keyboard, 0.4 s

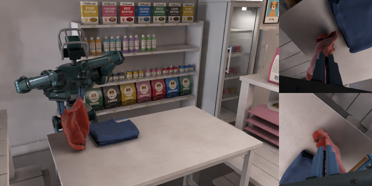R -430 556 1281, 4 100 -1, -97 4 24, 4. L -371 556 1513, -2 97 -26, 97 -5 -24, 4. Base. Camera 1723, 0 33 95, 100 -1 0

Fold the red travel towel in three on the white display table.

R> a6 r52 w8 e3 l2 x4 L> d8 r53 w6 k2 e3 l2 x4
